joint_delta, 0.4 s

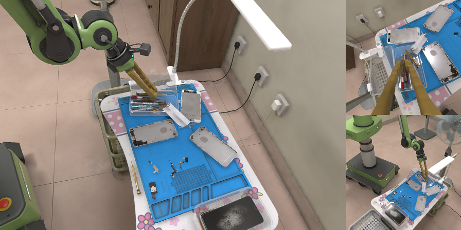R joints 8 57 163 -11 60 23, 806 -149 57, 46 -24 -86, -46 -89 0, 6. Torso joints 160. Camera 538 -599 620, 39 47 -79, 84 -54 9

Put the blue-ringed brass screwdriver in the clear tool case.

R498501501500500502501
